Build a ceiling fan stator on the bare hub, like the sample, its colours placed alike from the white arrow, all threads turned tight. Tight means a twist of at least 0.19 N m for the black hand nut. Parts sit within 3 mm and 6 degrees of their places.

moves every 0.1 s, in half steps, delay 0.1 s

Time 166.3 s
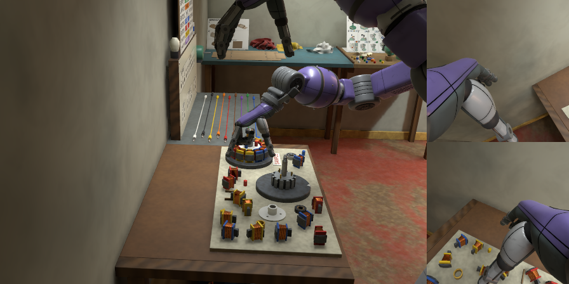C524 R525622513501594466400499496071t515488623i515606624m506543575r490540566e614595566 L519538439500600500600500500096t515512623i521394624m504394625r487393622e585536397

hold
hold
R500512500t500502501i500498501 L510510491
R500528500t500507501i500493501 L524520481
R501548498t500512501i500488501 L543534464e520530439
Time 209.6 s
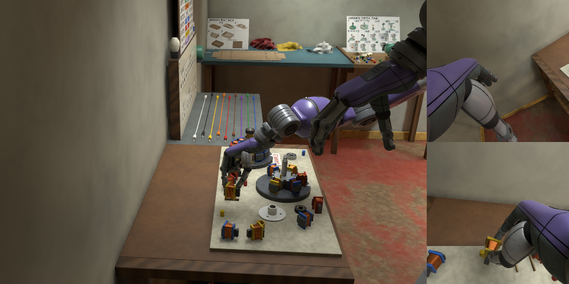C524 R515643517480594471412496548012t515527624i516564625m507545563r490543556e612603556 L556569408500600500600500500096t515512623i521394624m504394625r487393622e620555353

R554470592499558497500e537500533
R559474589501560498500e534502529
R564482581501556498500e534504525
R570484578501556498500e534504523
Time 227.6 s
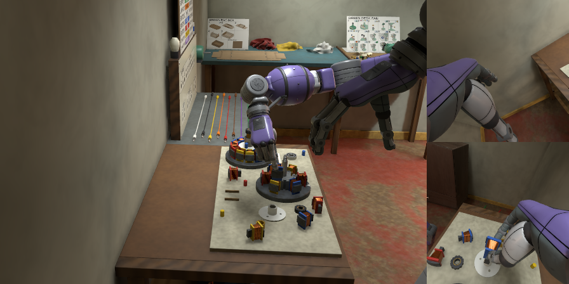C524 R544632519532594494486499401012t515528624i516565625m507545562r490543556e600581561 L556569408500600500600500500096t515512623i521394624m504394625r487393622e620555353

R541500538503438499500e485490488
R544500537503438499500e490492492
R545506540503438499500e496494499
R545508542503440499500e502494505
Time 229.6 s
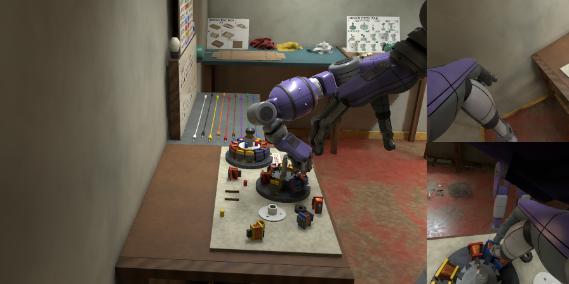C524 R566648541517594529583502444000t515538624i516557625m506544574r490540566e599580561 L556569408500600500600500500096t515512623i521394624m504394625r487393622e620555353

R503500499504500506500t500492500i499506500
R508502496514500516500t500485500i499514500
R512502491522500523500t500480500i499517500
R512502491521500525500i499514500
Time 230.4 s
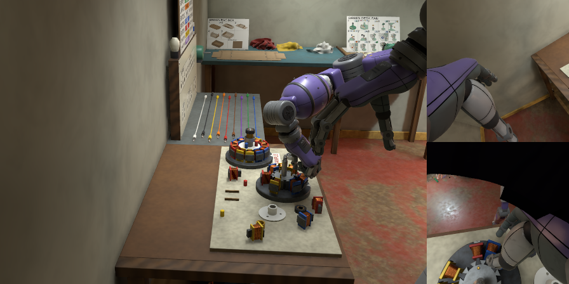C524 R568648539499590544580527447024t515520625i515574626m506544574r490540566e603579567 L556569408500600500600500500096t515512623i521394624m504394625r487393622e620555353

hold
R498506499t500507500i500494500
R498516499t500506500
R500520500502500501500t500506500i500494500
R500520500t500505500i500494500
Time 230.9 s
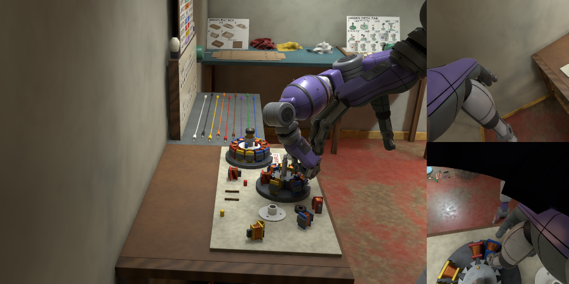C524 R568649539500590544580527446018t515524625i515570626m506544574r490540566e603579567 L556569408500600500600500500096t515512623i521394624m504394625r487393622e620555353

R500516500t500505500i500494500
R499510502t500505500i500493500
R499504502t500503499i500495499
Rt500509497i501490497m500500498r500500498
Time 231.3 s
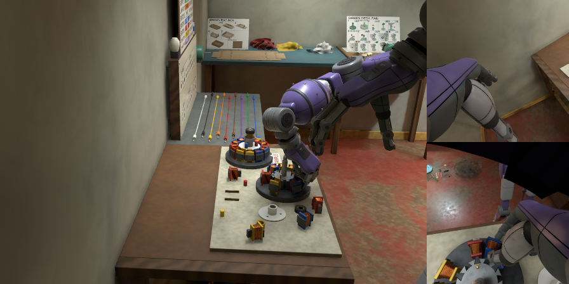C524 R568653539499589545580527447012t515528625i515566626m506544574r490540566e603581566 L556569408500600500600500500096t515512623i521394624m504394625r487393622e620555353

Rt501514496i502485495m500500497r500500497
Rt501515495m500500497
Rm500500497r500500497
Rm500500497r500500497
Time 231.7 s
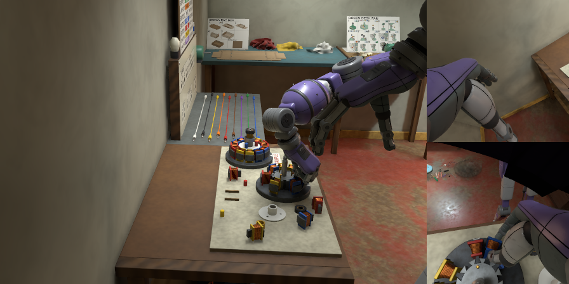C524 R568653539499589545580527447011t515528624i515565626m506544572r490540564e603581566 L556569408500600500600500500096t515512623i521394624m504394625r487393622e620555353

Rm500500497
Rm500500497r500500497
hold
R497500501495500496500m500500497r500501497
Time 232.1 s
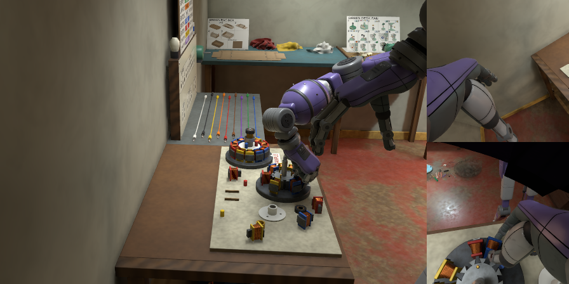C524 R568653539499590545580527447011t515528624i515565626m506544568r490540560e603581566 L556569408500600500600500500096t515512623i521394624m504394625r487393622e620555353

R495498502490500488500
R492496505485500482500t501514496m500500497r500501498
R492496505483500481500
R492496505484500479500
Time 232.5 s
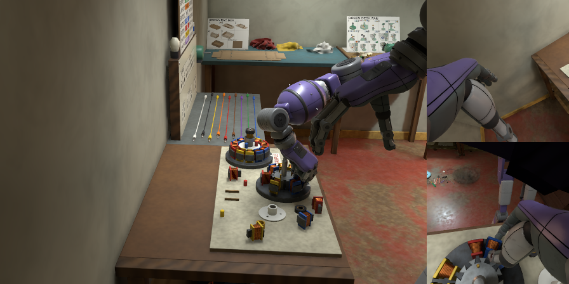C524 R568653540505592540582519445011t515528624i515565626m506544565r490541557e602581564 L556569408500600500600500500096t515512623i521394624m504394625r487393622e620555353

R492496505484500479500m500501498r500501499
R494500504488500485500
R497506503
R499510502
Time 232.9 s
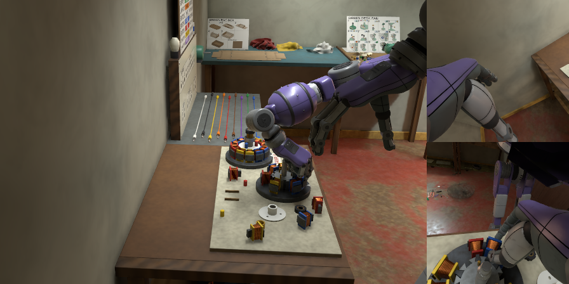C524 R566652541520594527583499444011t515528624i515565626m506545563r490542556e598583558 L556569408500600500600500500096t515512623i521394624m504394625r487393622e620555353

R500508500500500500500
hold
hold
R500500500t501513497r500501500
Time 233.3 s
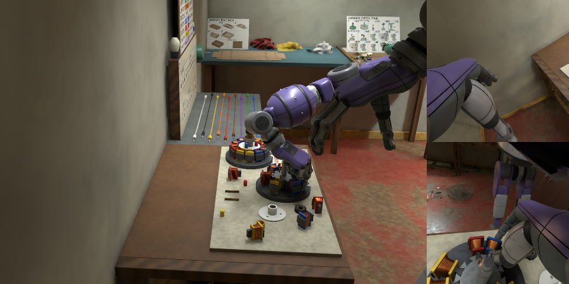C524 R566654541521594527583498444011t515528624i515565626m506545562r490542556e598584557 L556569408500600500600500500096t515512623i521394624m504394625r487393622e620555353

Rt500506498i501493498
R500502500t500499500i500501500r500499500
Rr500499500
Rt500498500i500501500
Rt500497500i500501500
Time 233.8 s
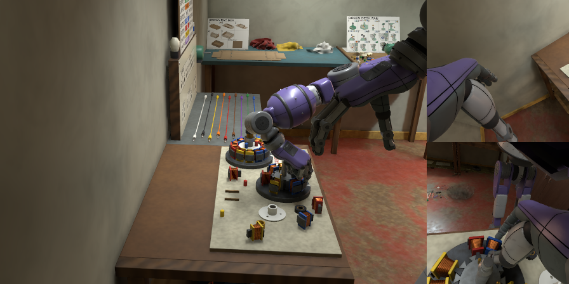C524 R566654541520594527583498444013t515528624i515567626m506545562r490542556e598584557 L556569408500600500600500500096t515512623i521394624m504394625r487393622e620555353

Rt500496500i500503500
Rt499490500i500508499m500499505r500499504
Rt499489501i500506500m500499506r500499505
Rt499490501m500500506r500500507
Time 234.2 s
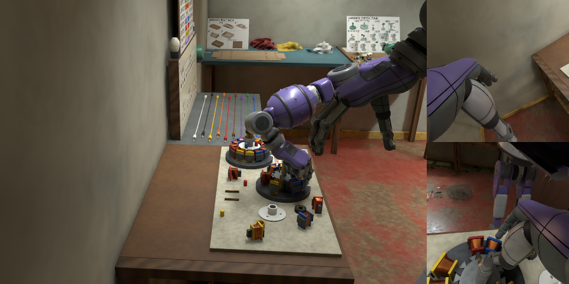C524 R566654541520594527583498444018t515524624i515571626m506545563r490542557e598584557 L556569408500600500600500500096t515512623i521394624m504394625r487393622e620555353

Rt499492501m500500506r500499506
Rm500500505
R500500500m500500502r500499503
R500490500500502500500m500500502
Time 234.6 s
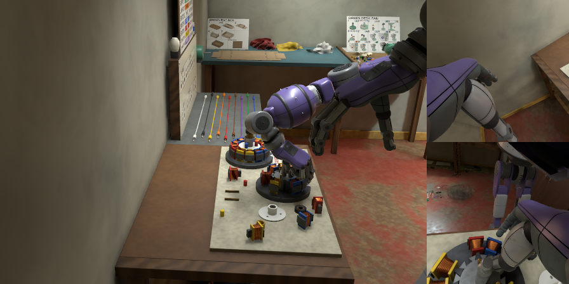C524 R566654541520594527583498444027t515517624i515575626m506544571r490540564e598584557 L556569408500600500600500500096t515512623i521394624m504394625r487393622e620555353

R501474498500506500500t499498500
R506468483499522497500t500504500
R513476464499544497500t500505500m500500501
R514490454499556497500e523500530
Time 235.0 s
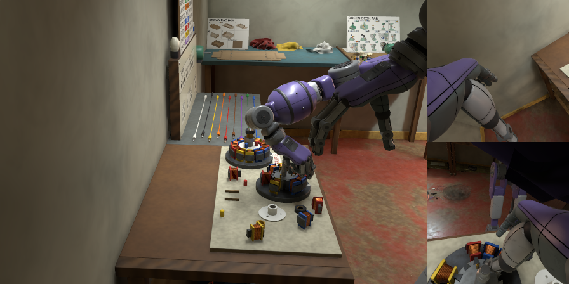C524 R567649539523594525578498438030t514514625i515575626m506544573r490540566e599582560 L556569408500600500600500500096t515512623i521394624m504394625r487393622e620555353

R514496456496560499500t500503500
R516502457496562499500
R517506459496560499500
R517510459496560499500
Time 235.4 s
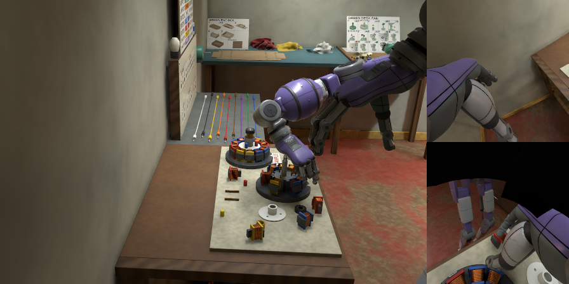C524 R570648529532594512545497411025t515519625i515575626m506544574r490540566e605583567 L556569408500600500600500500096t515512623i521394624m504394625r487393622e620555353

R516516457496562499500
R513520464496552499500
R512526472497540501500
R508522484497524501500
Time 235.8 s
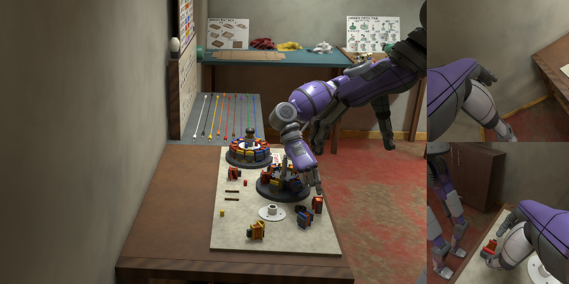C524 R574651520535594496504495400025t515519625i515575626m506544574r490540566e615586574 L556569408500600500600500500096t515512623i521394624m504394625r487393622e620555353

hold
hold
R500502500
R500502500
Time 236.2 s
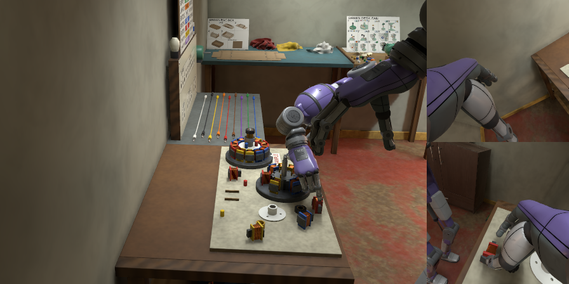C524 R575654517534594492493493400025t515519625i515575626m506544574r490540566e618587576 L556569408500600500600500500096t515512623i521394624m504394625r487393622e620555353

hold
R500504500t500504500i500495500
R498516499t500506500i500493500e495500496
R498526499i500493500
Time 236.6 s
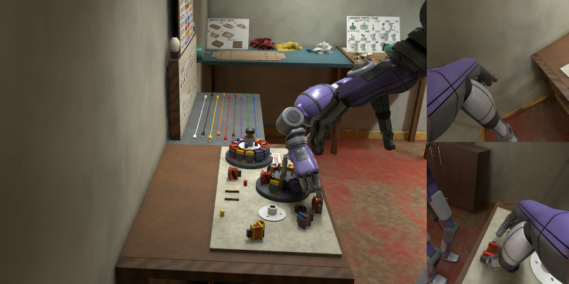C524 R575654517534594491493493400024t515520625i515574626m506544574r490540566e618587576 L556569408500600500600500500096t515512623i521394624m504394625r487393622e620555353

R498518499t500506500i500493500
R500508500t500505500i500493500
Rt500506500i501493500
R500502500t500504499i501494499
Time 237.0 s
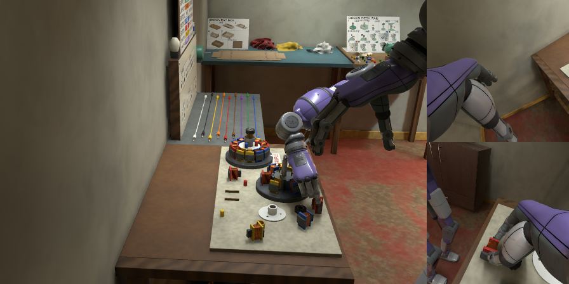C524 R574658517534594491493493400014t515526625i515566626m506544574r490540566e617588574 L556569408500600500600500500096t515512623i521394624m504394625r487393622e620555353

Rt501509497i502489496m500500498r500501498
Rt501514495i502484494m500500497r500500497
Rt501516496m500500497r500500497
Rt501516496m500500497r500500497
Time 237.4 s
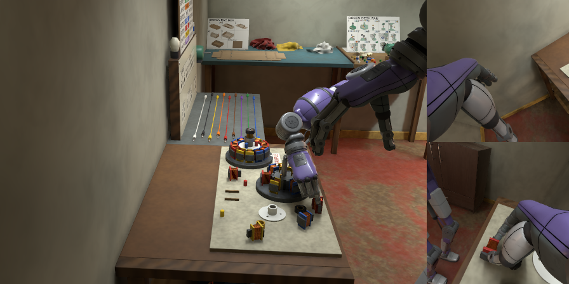C524 R574658517534594491493493400012t515527625i515564626m506544573r490541565e617588574 L556569408500600500600500500096t515512623i521394624m504394625r487393622e620555353

Rt501515496m500500497r500500497
Rm500500497r500500497
hold
Rm500500497r500501497
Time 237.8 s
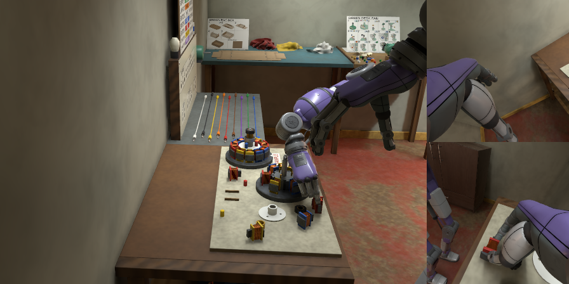C524 R574658517534594492493493400012t515527624i515563625m507544568r490540560e617588574 L556569408500600500600500500096t515512623i521394624m504394625r487393622e620555353

R499496502500502500500
R501482503500504500500
R498462510500510500500m500500497r500501498
R494444534500526500500
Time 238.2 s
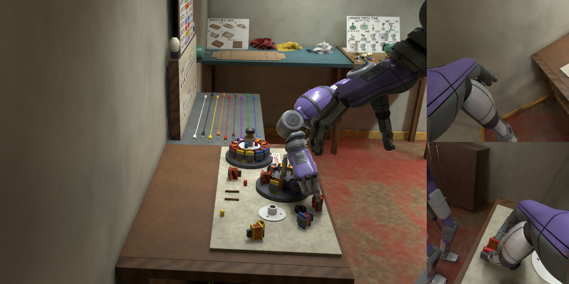C524 R574656518534594491491493401012t515527624i515563625m507544566r490541558e618587575 L556569408500600500600500500096t515512623i521394624m504394625r487393622e620555353

R490434556501544498500
R489436572501556498500
R489446579501560498500
R489458579500560500500
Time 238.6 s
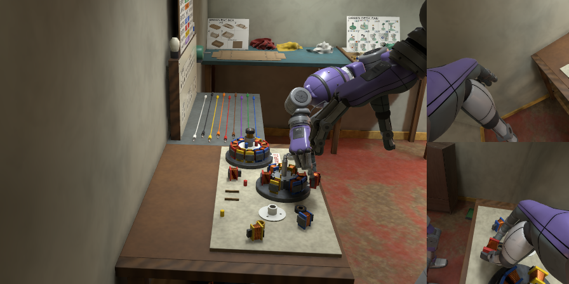C524 R572642530529594481458494409012t515527624i515563625m507544563r490542556e628577586 L556569408500600500600500500096t515512623i521394624m504394625r487393622e620555353

R487462584502562501500
R487472589501562498500
R486488591501560498500
R489526572501548498500
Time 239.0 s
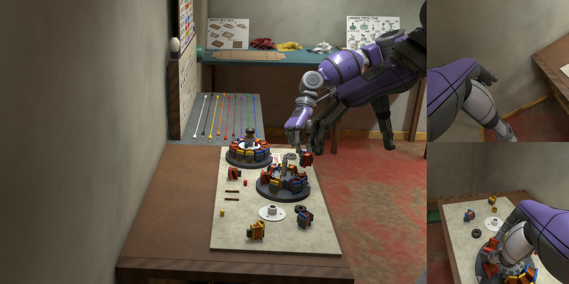C524 R569635546519594471425495434012t515527624i515563625m507544563r490542556e642565593 L556569408500600500600500500096t515512623i521394624m504394625r487393622e620555353

R492556552501538498500
R497562526502520501500
R499548508502506501500
R500526500
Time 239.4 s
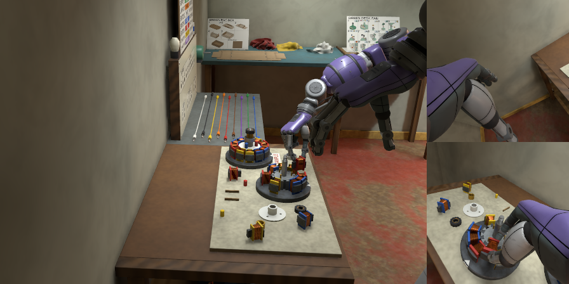C524 R567645558512594467410496457012t515527624i515563625m507544563r490542556e645564594 L556569408500600500600500500096t515512623i521394624m504394625r487393622e620555353

hold
R501500498
hold
hold
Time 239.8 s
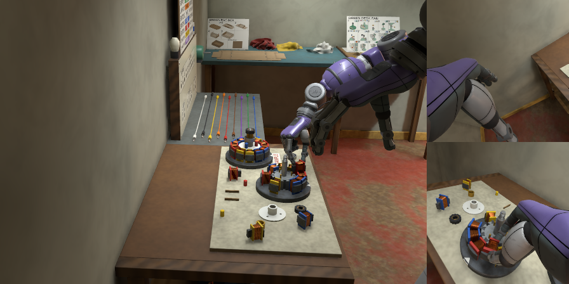C524 R567647558512594468410496457012t515527624i515563625m507544563r490542556e645566594 L556569408500600500600500500096t515512623i521394624m504394625r487393622e620555353

hold
R501502498498500499500
R501506498
R500510500
R500512500
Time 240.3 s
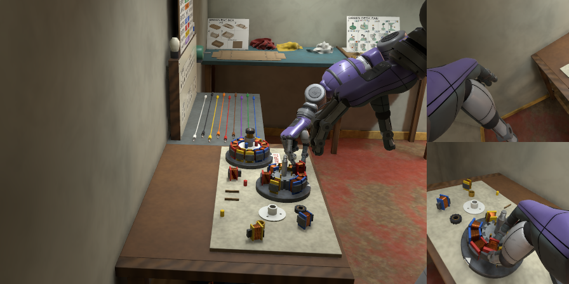C524 R567648557512594467410496457012t515527624i515563625m507544563r490542556e644566593 L556569408500600500600500500096t515512623i521394624m504394625r487393622e620555353

R500512500
R500512500
R500510500
R500510500e490502498
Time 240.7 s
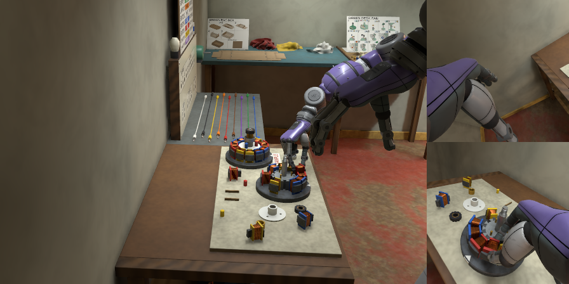C524 R567651557512594467410496457012t515527624i515563625m507544563r490542556e644568593 L556569408500600500600500500096t515512623i521394624m504394625r487393622e620555353

R500512500
R500512500
R502510501
R500504500
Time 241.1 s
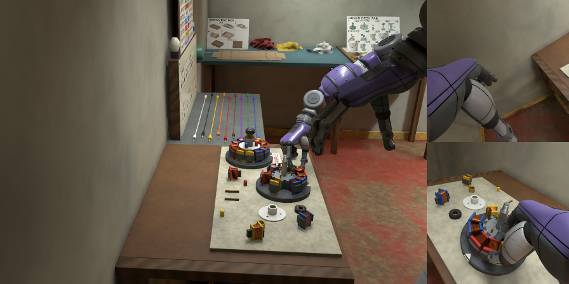C524 R567653557512594467410496457012t515527624i515563625m507544563r490542556e643569593 L556569408500600500600500500096t515512623i521394624m504394625r487393622e620555353

hold
R500500500
hold
Rt501509498i501492498r500501500
R500502500t500502500i500499500r500501500
Rt500499500i500501500r500499500
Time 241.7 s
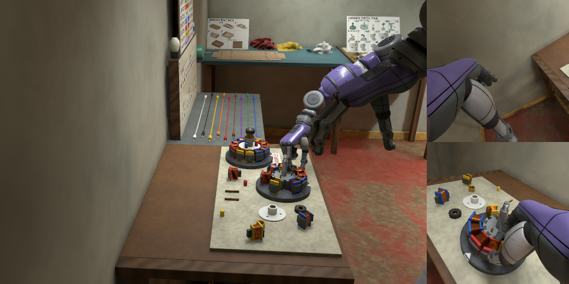C524 R567654557512594467410496457012t515527624i515564625m507544563r490542556e643569592 L556569408500600500600500500096t515512623i521394624m504394625r487393622e620555353

Rt500498500i500501500r500499500
Rt500498500i500502500
Rt500498500i500503500
Rt500494500i500509500m500500502r500499503
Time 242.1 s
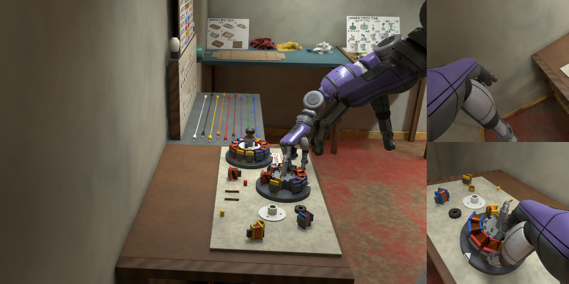C524 R567654557512594467410496457016t515524625i515565625m507544563r490542556e642569592 L556569408500600500600500500096t515512623i521394624m504394625r487393622e620555353

Ri500511500m500500506r500499505
Rt500497500i500510500r500498506
Ri500507500m499500506r500499506
Ri500500499m499500505r500500505
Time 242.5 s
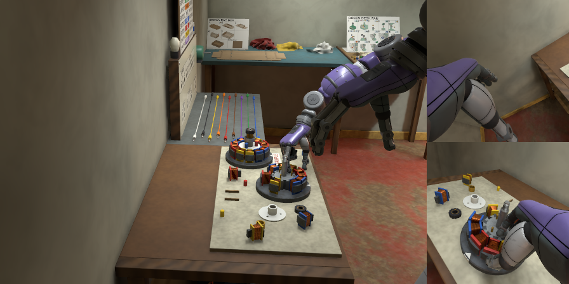C524 R567654557512594467410496457026t515519625i515577625m507544569r490540562e642569592 L556569408500600500600500500096t515512623i521394624m504394625r487393622e620555353

R500498500i500497500m500500505
R500490500
R500474500
R503454497503498503500i500499500
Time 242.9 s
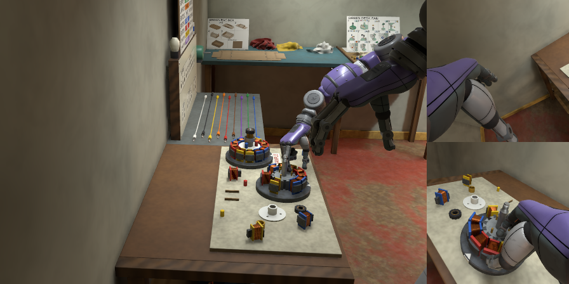C524 R567653557512594467410496457025t515519625i515575625m506544574r490540566e643569593 L556569408500600500600500500096t515512623i521394624m504394625r487393622e620555353

R509430486509498505500
R517420470515498505500
R529430444519498507500
R533442425522496510500
